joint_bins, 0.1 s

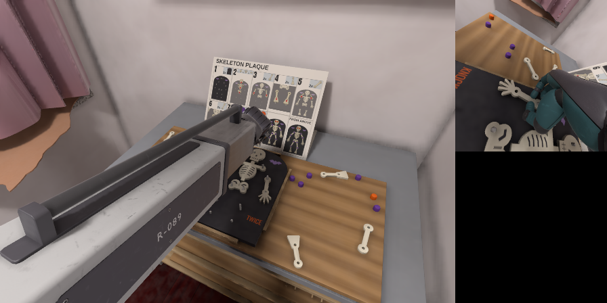R joints -20 72 136 35 -70 -82, 562 301 798, -8 -8 -99, -4 100 -7, 0, tips 17 36 104, 19 58 104, 7 33 74, -8 29 67, -17 31 60. Torso joints 691. Base. Camera 194 -149 1382, 49 57 -66, 72 -69 -6

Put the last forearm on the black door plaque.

128 127 129 128 129 127 1 128 128 128 128 128 128 128 128 128 128 128 128 128 128 128 128 128 128 128
